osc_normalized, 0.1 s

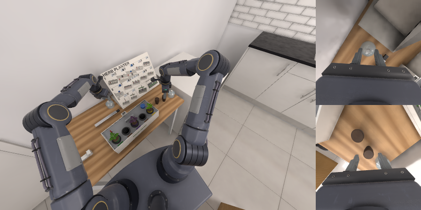R 499 -367 86, 0 0 -100, 88 -47 0, 58. L 678 40 88, 15 -14 -98, -68 -73 0, 36. Base. Camera 38 -38 710, 51 -30 -81, -50 -86 0

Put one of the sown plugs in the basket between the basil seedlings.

[0.002, 0.003, -0.042, 0.000, 0.000, 0.000, -0.05, 0.000, 0.000, 0.000, 0.000, 0.000, 0.000, 0.35, 0.000, 0.000, 0.000]
